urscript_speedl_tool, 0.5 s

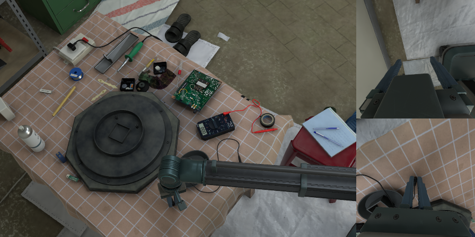R -199 1358 452, -11 99 -9, -95 -13 -30, 9. L -25 1360 28, 0 100 0, 64 0 77, 80. Camera 1384, -12 86 49, 99 13 0

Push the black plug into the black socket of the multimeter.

speedl(in_tool([0.003, 0.004, -0.043, 0.00, 0.00, 0.00]), a=5) # right
rq_move(255) # right
speedl(in_tool([-0.001, 0.000, -0.045, 0.00, 0.00, 0.00]), a=5) # left
rq_move(0) # left
